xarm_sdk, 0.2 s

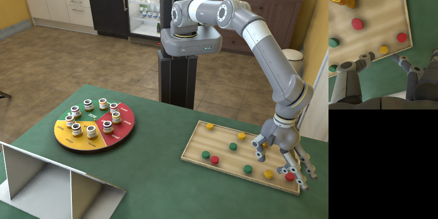R 816 125 79, 3 2 -100, 85 52 4, 46, tips 0 -35 176, 30 124 157, 0 34 178, -30 125 157. Base. Camera 1351 -338 769, -78 14 -60, 18 98 -1
arm.set_servo_cartesian([816.2, 124.9, 79.4, 178.0, 0.1, 121.6])
arm.set_gripper_position(257)
arm.move_thumb(0.0, -35.4, 175.7)
arm.move_index(30.3, 124.5, 156.8)
arm.move_middle(0.0, 33.9, 178.3)
arm.move_ring(-30.3, 124.5, 156.7)
base.move(0.0, 0.0, 0.0)

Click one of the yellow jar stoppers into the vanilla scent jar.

arm.set_servo_cartesian([819.9, 128.5, 63.9, 177.4, 0.1, 121.7])
arm.move_thumb(0.0, -35.7, 175.6)
arm.move_index(30.3, 124.1, 157.2)
arm.move_middle(0.0, 34.2, 177.6)
arm.move_ring(-30.3, 124.6, 156.7)
base.move(-0.2, 0.0, 0.0)
